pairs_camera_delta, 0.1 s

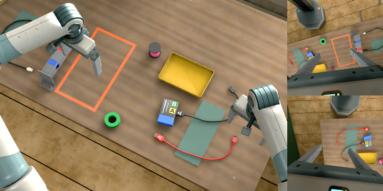R 335 114 1560, 2 41 91, -78 -57 27, 113. L -208 -114 1610, 3 41 91, -81 -52 27, 128. Camera 1734, -3 -40 -92

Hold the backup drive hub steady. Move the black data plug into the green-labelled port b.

R: position x=-17 y=-11 z=+19 rotation rx=-1.3 ry=-1.9 rz=+7.4 grip=-15 | L: position x=+32 y=+13 z=+10 rotation rx=-2.9 ry=-3.2 rz=-9.4 grip=-3
